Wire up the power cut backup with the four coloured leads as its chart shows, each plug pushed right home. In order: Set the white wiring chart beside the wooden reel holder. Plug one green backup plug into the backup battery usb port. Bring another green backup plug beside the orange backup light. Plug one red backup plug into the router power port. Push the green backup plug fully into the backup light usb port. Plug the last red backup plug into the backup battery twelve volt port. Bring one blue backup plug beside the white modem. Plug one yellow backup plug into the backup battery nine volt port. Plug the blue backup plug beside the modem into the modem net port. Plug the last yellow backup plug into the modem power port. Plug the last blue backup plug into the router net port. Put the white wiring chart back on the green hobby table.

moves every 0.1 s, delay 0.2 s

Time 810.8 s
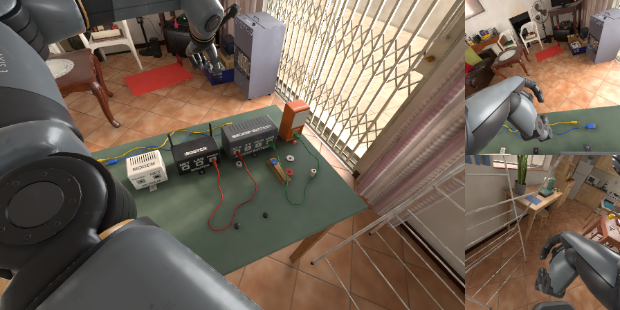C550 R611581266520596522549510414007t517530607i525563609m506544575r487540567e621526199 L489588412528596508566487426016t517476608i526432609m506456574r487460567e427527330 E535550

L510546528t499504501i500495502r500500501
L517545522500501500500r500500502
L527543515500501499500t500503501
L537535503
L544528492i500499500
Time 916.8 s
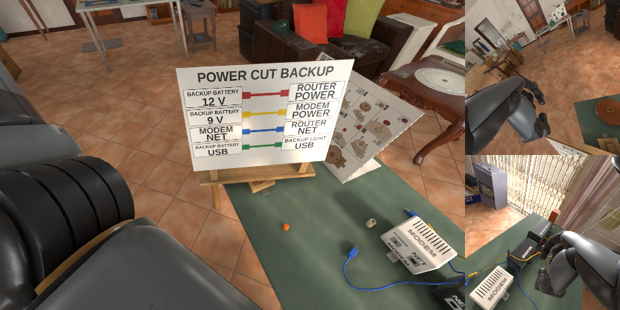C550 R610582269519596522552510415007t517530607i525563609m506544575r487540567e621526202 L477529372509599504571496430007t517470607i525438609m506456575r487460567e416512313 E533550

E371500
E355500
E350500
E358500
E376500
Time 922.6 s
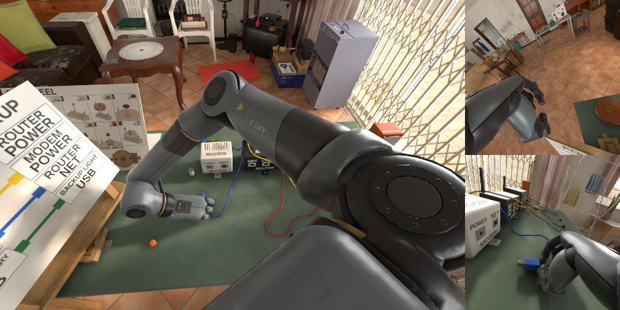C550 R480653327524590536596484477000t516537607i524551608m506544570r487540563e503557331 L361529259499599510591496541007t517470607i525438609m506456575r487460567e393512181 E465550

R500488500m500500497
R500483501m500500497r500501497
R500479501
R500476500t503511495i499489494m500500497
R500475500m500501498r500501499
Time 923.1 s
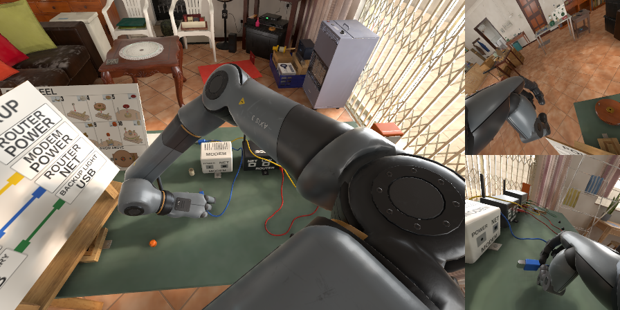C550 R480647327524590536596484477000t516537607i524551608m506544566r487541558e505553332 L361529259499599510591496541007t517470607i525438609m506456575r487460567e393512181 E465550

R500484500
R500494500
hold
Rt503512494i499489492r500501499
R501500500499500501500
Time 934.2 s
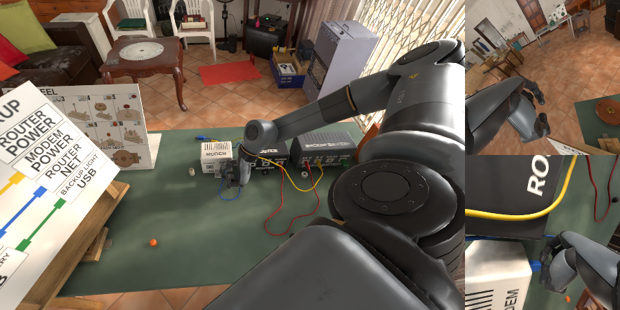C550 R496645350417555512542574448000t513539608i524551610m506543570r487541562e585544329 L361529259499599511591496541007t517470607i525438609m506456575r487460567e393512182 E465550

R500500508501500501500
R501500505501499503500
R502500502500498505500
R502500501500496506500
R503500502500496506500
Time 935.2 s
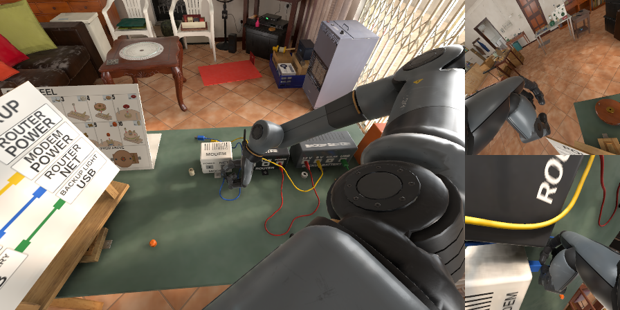C550 R496645349412547506538578451000t514539608i524551610m506544571r487541563e587546327 L361529259499599511591496541007t517470607i525438609m506456575r487460567e393512182 E465550

R500499510
Rt505509495i499489492m500500499r500500499
hold
R499500510t505510494i499487491
R498500511
R497500513t505512494m500500499r500500499
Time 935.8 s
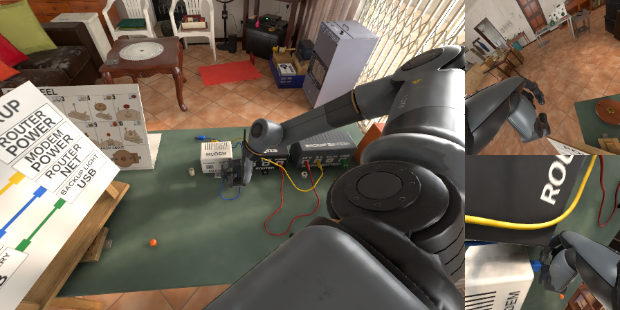C550 R496645350412548506539578450000t513539608i524551610m506544569r487541562e587546327 L361529259499599511591496541007t517470607i525438609m506456575r487460567e393512182 E465550

Rt506512493i499486490
hold
Rt506513493i499485489
hold
Rt506514492i499484488m500500499r500500499
hold
R498499512t506514491i498482487
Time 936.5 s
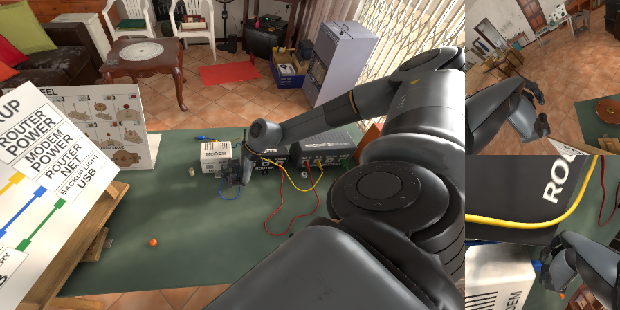C550 R496645350412548506539577450000t513540608i524552610m506544568r487541560e586546328 L361529259499599511591496541007t517470607i525438609m506456575r487460567e393512182 E465550

R499497512
R499496512t507515490i499481486m500501499r500501499
R499496513
Rt507517490i499481485
R499497511
Rt507517489i499480484m500500499r500500499
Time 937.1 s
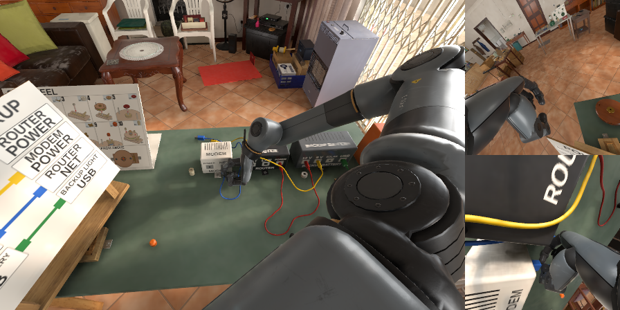C550 R496645351412548506539577450000t514541608i524552610m506545567r487542559e587546327 L361529259499599511591496541007t517470607i525438609m506456575r487460567e393512182 E465550

Rt507518488i499479483
hold
Rt507519487i498478482m500500499
R499498512
R498498514t507520486i498477481m500500499r500500499
hold
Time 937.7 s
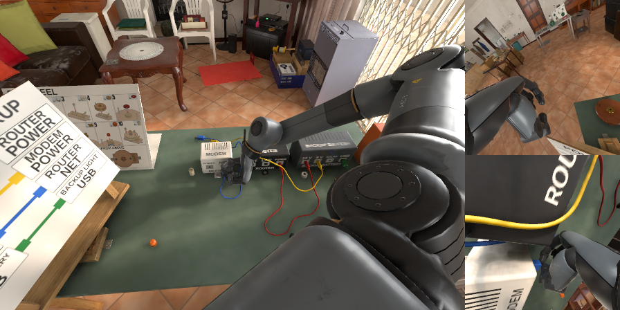C550 R496645351412548506539577449000t514541608i524552610m506545565r487542558e587546327 L361529259499599511591496541007t517470607i525438609m506456575r487460567e393512182 E465550

R498498513t508520485i498476480m500500499
R499499509
R500500504t508521484i498476478r500501499
R500500503
Rt507520486i498477481
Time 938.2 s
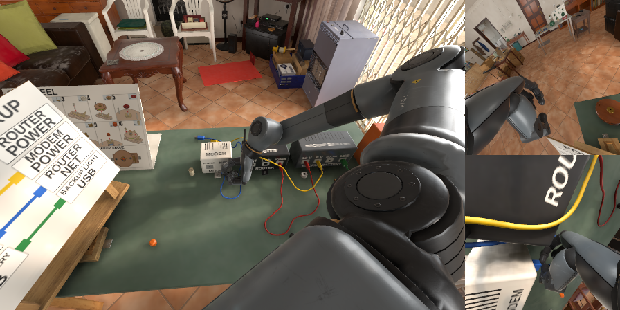C550 R496645351412547506538578450000t514541608i524552610m506545564r487542557e587546327 L361529259499599511591496541007t517470607i525438609m506456575r487460567e393512182 E465550

Rt507517488i499479483
Rt507515490i499482486r500499501
Rt506513492i499483488m500500501
R500499501t505508494i499489491m500500503r500499503
R500499500t504498498i500501496m500500506r500498506
R501499499t503491500i501510499m500500506r500498508
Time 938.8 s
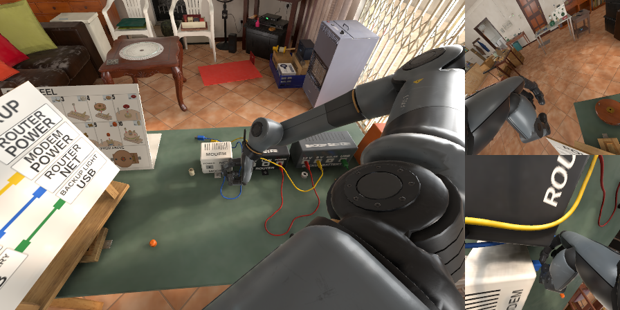C550 R496645350412547506538578450000t514541608i524551610m506545565r487542557e587546326 L361529259499599511591496541007t517470607i525438609m506456575r487460567e393512182 E465550

R501499499t503490501i501511500m500500506
Rt503490502i501509501m500500505r500500504
R501500500t501496500i500503500
R506498500
R512493500t500501500
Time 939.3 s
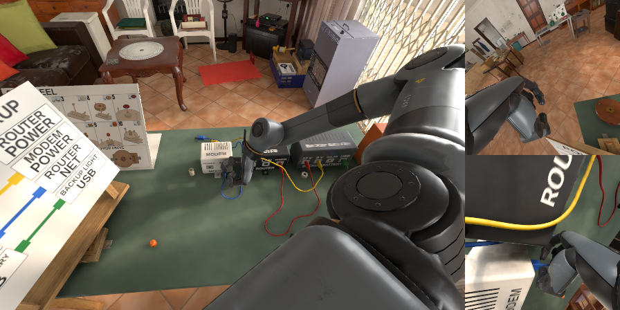C550 R497644350412547507538578451007t517530608i525563609m506544574r487540566e588545326 L361529259499599511591496541007t517470607i525438609m506456575r487460567e393512181 E465550

R514487499t500501500
R513480498500500499500
R509472496499499493500
R504466495499499487500
R501464494499499483500
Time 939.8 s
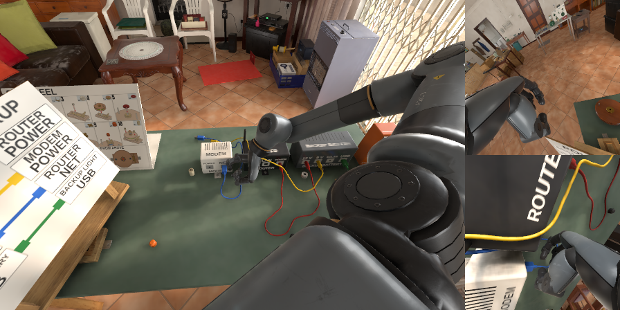C550 R503638349413549507540577450006t517530608i525562609m506544575r487540567e592539321 L361529259499599510591496541007t517470607i525438609m506456575r487460567e393512181 E465550

R501464494500499482500
R502464495501499481500
R503464495502499481500
R502464495502499482500
R501466496503499483500
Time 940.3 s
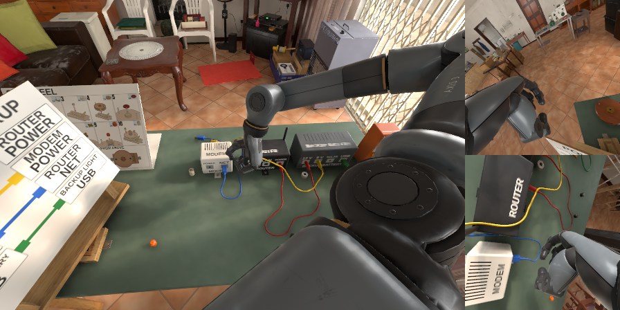C550 R505619346432573507561561451006t517530608i525562609m506544575r487540567e592532320 L361529259499599510591496541007t517470607i525438609m506456575r487460567e393512181 E465550

R500479497502500489500
hold
hold
hold
R490503511501493497500t500497500i500503500e482501514
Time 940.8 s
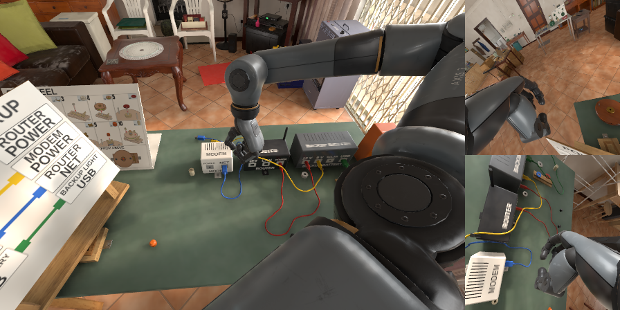C550 R506608345447585509572550452006t517531608i525562609m506544575r487540567e589531322 L361529259499599510591496541007t517470607i525438609m506456575r487460567e394512181 E465550

R480507521502486494500e468503525
R476508527503483493500t500497500
R476509528504483493500
R479508527504483494500
R481507527505483495500
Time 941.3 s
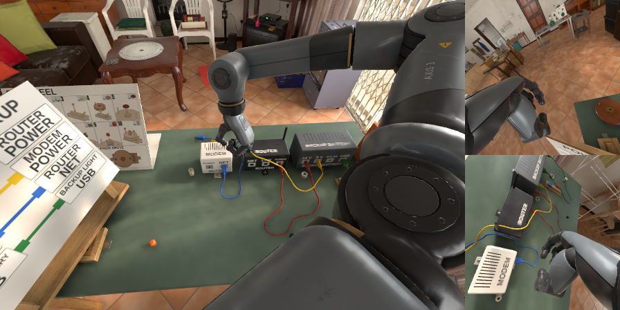C550 R498611353454589501584544469010t517528607i526565609m506544575r487540567e575533333 L361529259499599510591496541007t517470607i525438609m506456575r487460567e394512181 E465550

R483507529506484495500
R485507530506484495500
R488506532506484496500
R493504534507483496500
R501503534507483496500
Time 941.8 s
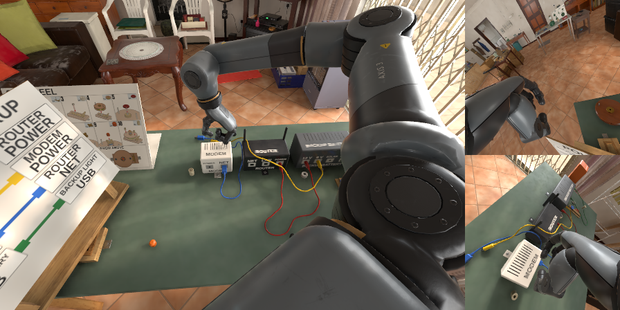C550 R489615369464593496593536500011t517527607i526565609m506544575r487540567e559536339 L361529259499599511591496541007t517470607i525438609m506456575r487460567e393512181 E465550

R507503533507484497500e496496500
R509506532508484498500
R509510531508483498500
R508519526508483498500
R507526521508484499500
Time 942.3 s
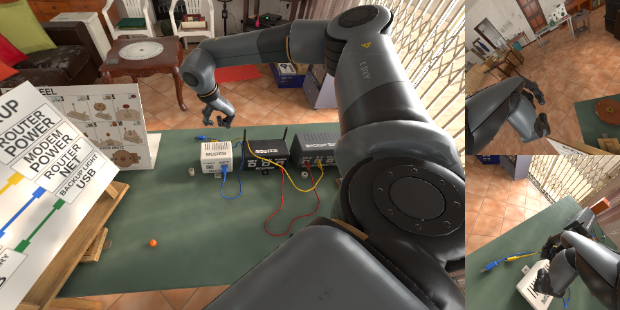C550 R491617387472596498590527533011t517527607i526565609m506544575r487540567e555536340 L361529259499599511591496541007t517470607i525438609m506456575r487460567e393512181 E465550

R505530515508484499500
R504532511508484500500
R503534506507486501500
R503533502505489501500
R501520500503493501500
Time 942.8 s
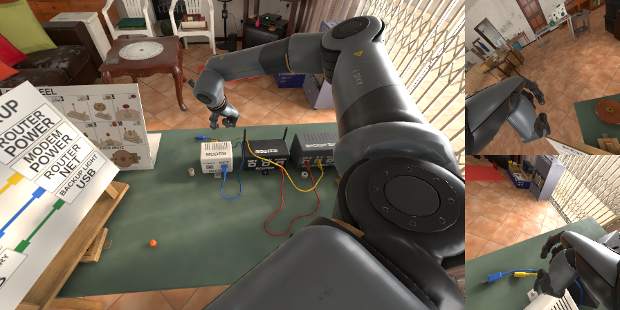C550 R494632397475597503577518562011t517527607i526565609m506544575r487540567e556542341 L361529259499599511591496541007t517470607i525438609m506456575r487460567e393512181 E465550

R501507500
hold
hold
hold
R500500500
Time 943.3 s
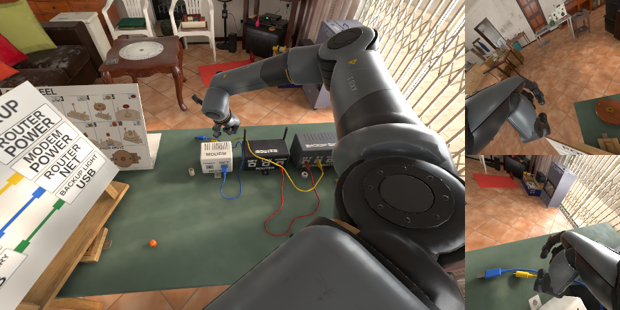C550 R495639397474596504571516569011t517527608i526565609m506544575r487540567e556544341 L361529259499599510591496541007t517470607i525438609m506456575r487460567e393512181 E465550

R498502499500503497500t500502500i500498500
R494506497499509492500t501506498i500494498m500499499r500500499
R491509495499513488500t500502500i500498500m500499500r500501500
R490510495499515487500t500503499i500497499r500500499
R490510496499515488500t501510496i499490495m500500498r500500498
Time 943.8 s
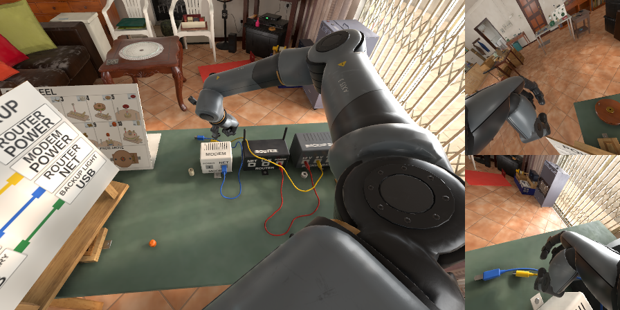C550 R493641396484599505580510560005t518531607i525561608m506544574r487540566e547546342 L361529259499599510591496541007t517470607i525438609m506456575r487460567e393512181 E465550

R491510495498514488500t500501501i500499501m500500501r500499500
R493507496499511490500t500504499i499496499m500500499r500500499
Rt499495502i500505503m500500501r500500501
R500500500500501499500i500504502
R501500500
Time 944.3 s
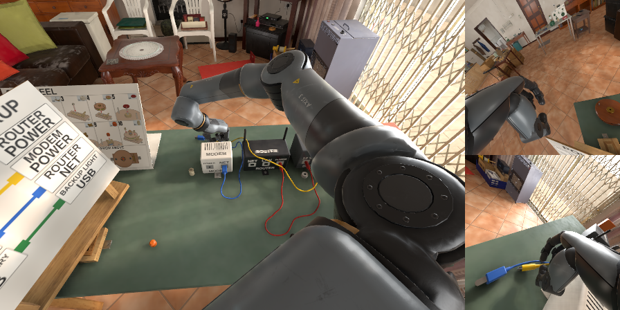C550 R490645394503600504591496541000t518535606i525557607m506543574r487540565e531554341 L361529259499599510591496541007t517470607i525438609m506456575r487460567e394512181 E465550

Rt500498501r500500501
R500502500
R500507499
R500510499
R500511499
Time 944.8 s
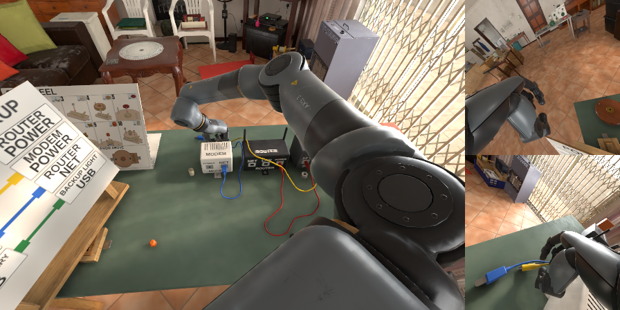C550 R490646394503600504591496541005t517531608i525561609m506544574r487540567e530555341 L361529259499599510591496541007t517470607i525438609m506456575r487460567e393512181 E465550

R500508499
R500504500
hold
hold
hold
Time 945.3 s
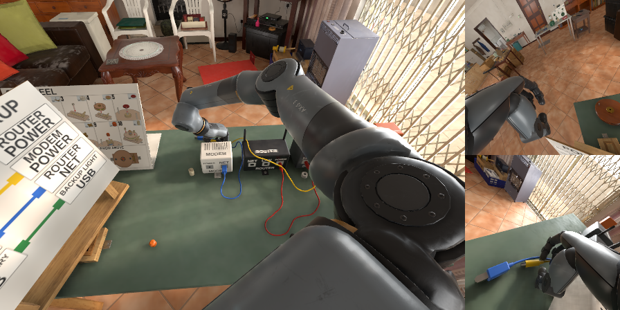C550 R490650394503600504591496541005t517531608i525561609m506544574r487540567e529557341 L361529259499599510591496541007t517470607i525438609m506456575r487460567e393512181 E465550

hold
hold
R500499500
hold
hold
hold
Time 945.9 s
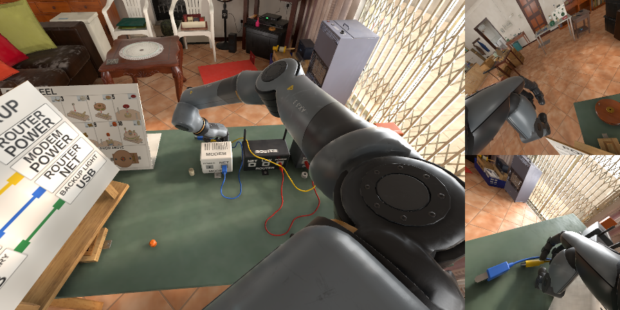C550 R490650394503600504591496541005t517531608i525561609m506544574r487540567e529557341 L361529259499599510591496541007t517470607i525438609m506456575r487460567e393512181 E465550

Rt500506500i499495500
hold
Ri500494500
Rt500503500i499494500
Rt500502500i499494499
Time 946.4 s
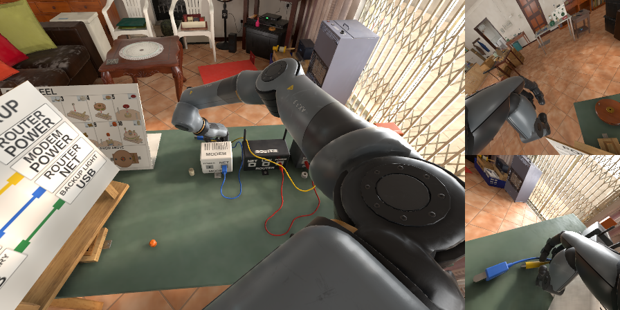C550 R490650394503600504591496541000t517536608i525556609m506544574r487540567e529557341 L361529259499599510591496541007t517470607i525438609m506456575r487460567e393512181 E465550

Rt500499500i500498499
Rt501508495i499491494m500500499r500500498
Rt501506497i499494497m500500497r500500497
Rt501505498i500496498
Ri500496498
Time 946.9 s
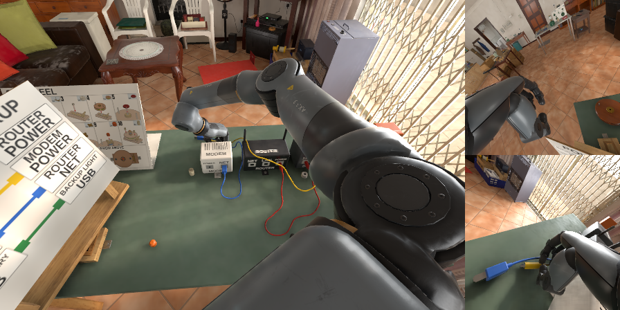C550 R490650394503600504591496541000t516537607i524552609m506544573r487540565e529557341 L361529259499599510591496541007t517470607i525438609m506456575r487460567e393512181 E465550

R500496500t502506497i500495497m500500499
R500490500i500494497r500501499
R501483500
R501479500t502508497i499493496m500500499
R500475500
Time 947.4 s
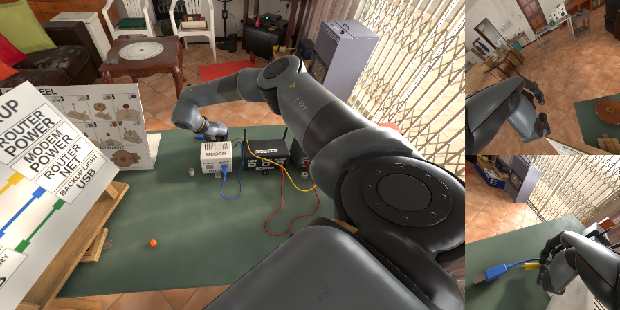C550 R490646394503600504591496541000t516537608i524552609m506544571r487541563e531554341 L361529259499599510591496541007t517470607i525438609m506456575r487460567e393512181 E465550

R499472500t502505498i500496498r500500499
R500478500
R500489500
Rm500500501r500500501
R500500500
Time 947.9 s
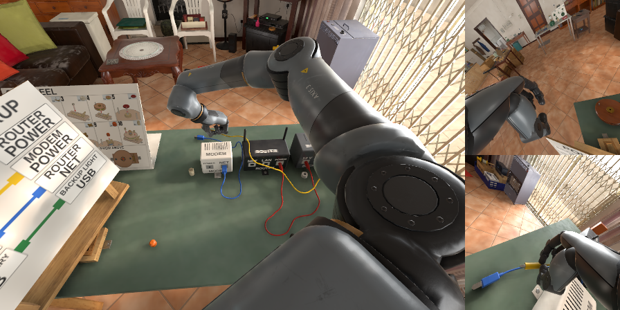C550 R490634394502600504591496541000t516537608i524552609m506544570r487541562e534548342 L361529259499599511591496541007t517470607i525438609m506456575r487460567e393512182 E465550

hold
R501490500500501500500
R503472501501502500500
R505458501501504500500
R507451501501507501500
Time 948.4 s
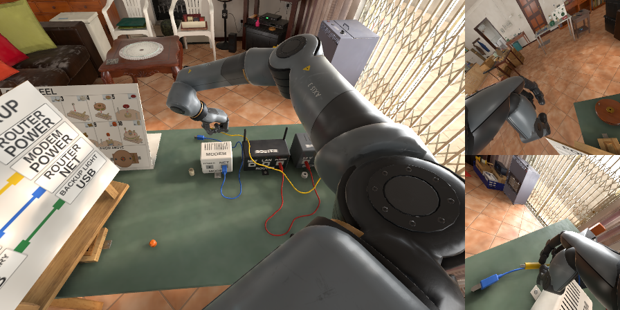C550 R490629394502600505592496540000t516537608i524552609m506544571r487541563e536545342 L361529259499599510591496541007t517470607i525438609m506456575r487460567e394512181 E465550

R510449501502509501500
R514450501502510501500
R521456496501510501500
R529463487501509501500e530476493
R534473478502509500500e536480491
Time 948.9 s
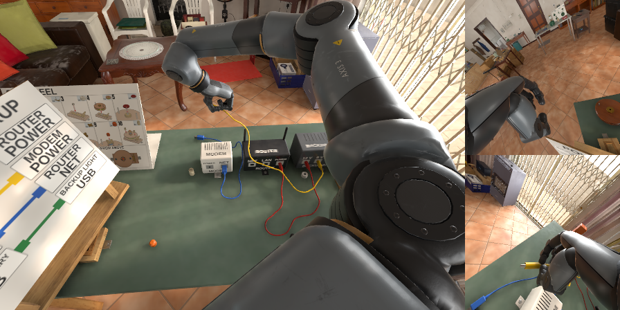C550 R497603393501600507597498525000t516537608i524552609m506544571r487541563e546532341 L361529259499599510591496541007t517470607i525438609m506456575r487460567e394512181 E465550

R537482470502510500500
R533492462501510500500
R525499456501510500500
R515505452501510500500
R505511450501509500500
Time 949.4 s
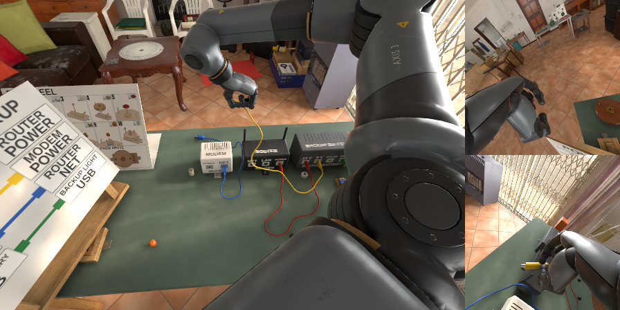C550 R513595376501599512600499508000t516537608i524552609m506544571r487541563e565526335 L361529259499599510591496541007t517470607i525438609m506456575r487460567e393512181 E465550

R497515449501509500500
R491518451501510500500
R487519452501510500500e483505507
R484519453501510500500
R480518454501510500500
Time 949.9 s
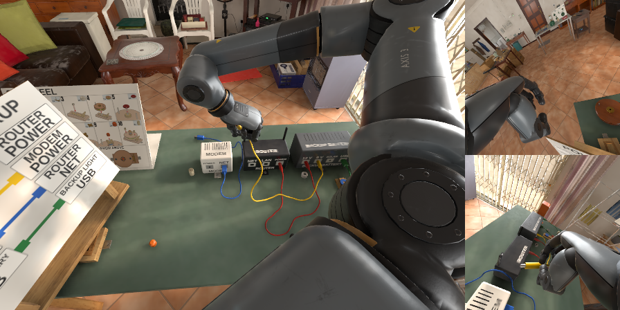C550 R511603350502599515600499490000t516537608i524552609m506544571r487541563e565528335 L361529259499599510591496541007t517470607i525438609m506456575r487460567e393512181 E465550

R475518456501509500500
R471519460502509500500
R467520463502510500500
R467524468501510500500
R471531473501509500500
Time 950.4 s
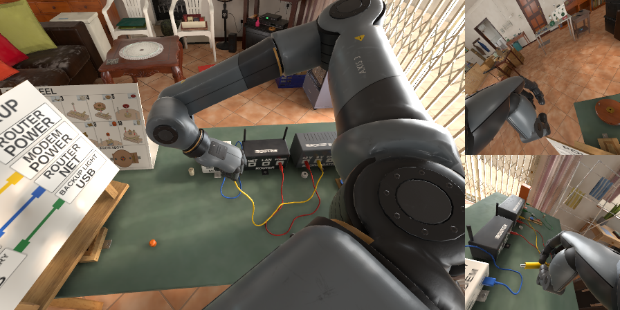C550 R497612328505598519596500473000t516537608i524552609m506544571r487541563e546535341 L361529259499599510591496541007t517470607i525438609m506456575r487460567e393512182 E465550

R477540481502509501500
R485546492502509501500
R492548502501509501500e484525498
R496544512501507501500
R498535518
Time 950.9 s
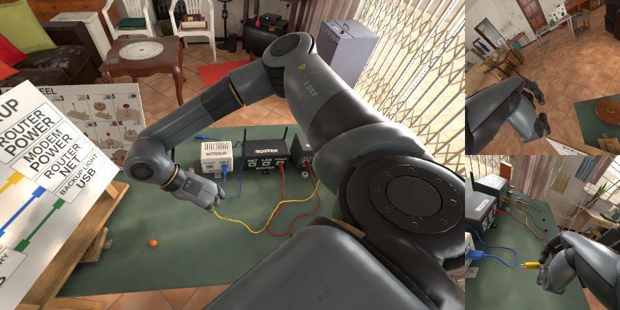C550 R486633321509597521590501457000t516537608i524552609m506544571r487541563e530549341 L361529259499599511591496541007t517470607i525438609m506456575r487460567e394512182 E465550

R499522521500501501500
R499511518
R500504509
R500501502
hold
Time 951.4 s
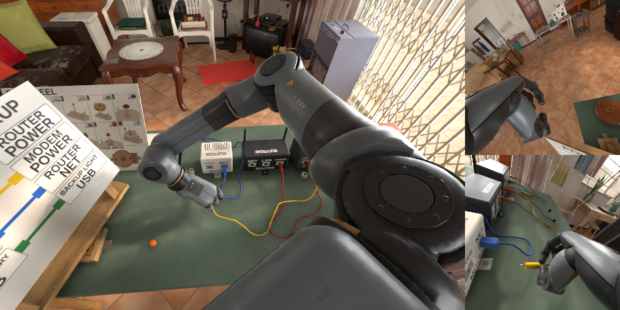C550 R486645330509597521589502454000t516537608i524552609m506544571r487541563e528554341 L361529259499599510591496541007t517470607i525438609m506456575r487460567e393512181 E465550

hold
hold
R498499511
R496498522
R496498526
R496499525501500499500
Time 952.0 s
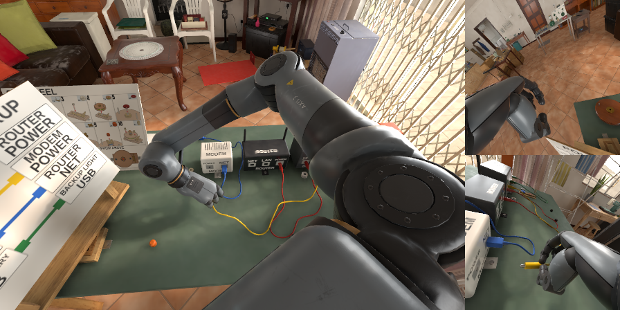C550 R485644335509597522589502454000t516537608i524552609m506544571r487541563e528554341 L361529259499599511591496541007t517470607i525438609m506456575r487460567e393512181 E465550

R497499521
R499500516500500500500
R500500509
hold
hold
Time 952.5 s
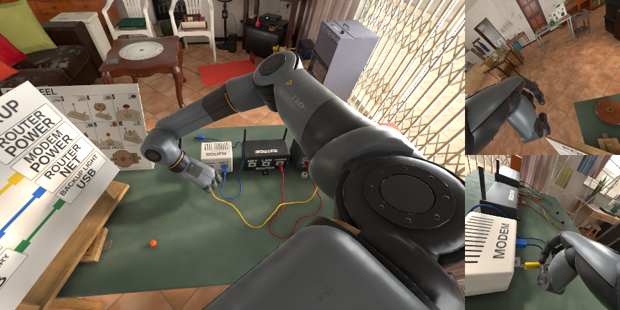C550 R484644345510597521589501453000t516537608i524552609m506544571r487541563e528554341 L361529259499599510591496541007t517470607i525438609m506456575r487460567e393512181 E465550

hold
R499500503501500500500
R499501507
R499501508
R500500508
R500500508
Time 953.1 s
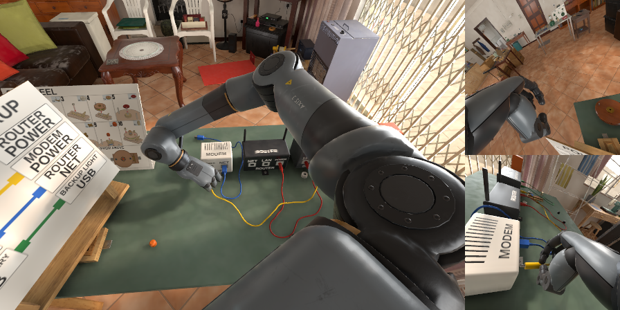C550 R484644347510597522589502453000t516537608i524552609m506544571r487541563e527554341 L361529259499599511591496541007t517470607i525438609m506456575r487460567e393512181 E465550

R500500508
R499500507
Rt503505498i499493496
hold
R500500505t503506497i499492495m500500499r500500499
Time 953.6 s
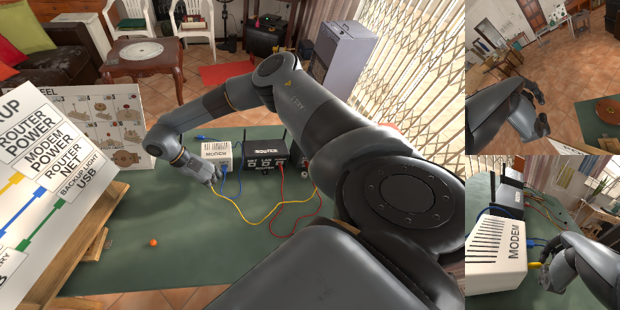C550 R484644349510597522589501454000t515538607i524553610m506544571r487541563e527554341 L361529259499599511591496541007t517470607i525438609m506456575r487460567e393512182 E465550

R500500504
R500500498t504507497i499490494
R500500491
R501500487t504509496i499490494m500500499
R501499487t504510495i499490493r500500499
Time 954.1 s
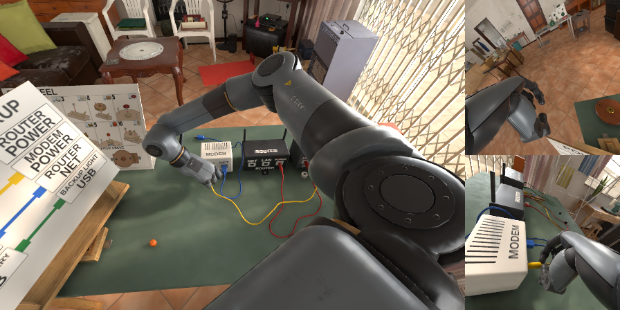C550 R484644348510597523589502454000t515538608i524552610m506544570r487541562e527554341 L361529259499599511591496541007t517470607i525438609m506456575r487460567e393512182 E465550

R501499492i499489493m500500498
Rt504511494i499489492r500500499
Ri499488492r500500499
Rt505512493i499488491
hold
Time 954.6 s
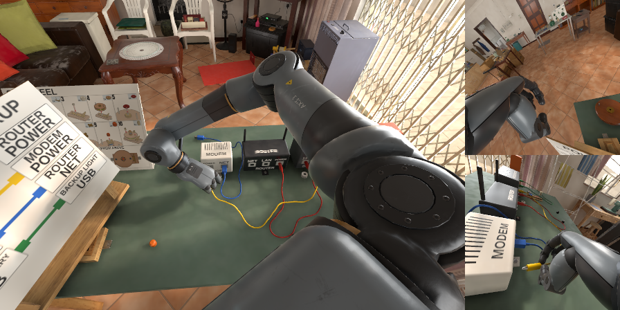C550 R484644344510597523589502454000t514539607i524551610m506544568r487541561e528554341 L361529259499599511591496541007t517470607i525438609m506456575r487460567e393512182 E465550

R500500499t504510495i499490493r500500499
R501500501498505500500t504506497i500493495
R502501504496512499500t504504498i500495497m500500501r500500501
R502502504496511499500
R501501502498505500500m500500502r500500502
